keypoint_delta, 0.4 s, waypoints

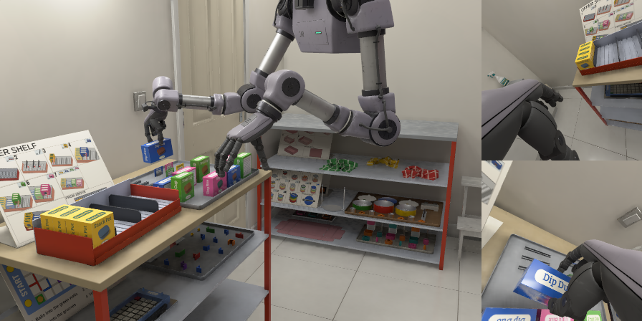R -324 352 1691, 16 99 0, -64 11 76, 24, tips 15 19 124, 23 72 125, 5 45 63, -12 43 56, -28 40 51. L 2 290 1069, 0 100 0, 96 0 27, 96, tips 15 12 123, 26 -105 124, 5 -106 125, -16 -106 122, -40 -102 103. Base. Camera 558, 0 25 97, 100 1 0

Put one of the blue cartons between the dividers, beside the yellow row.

R500500498490501512509498489t502515497i499485496m500500500r500499500l500500500 L500499498 B530593573
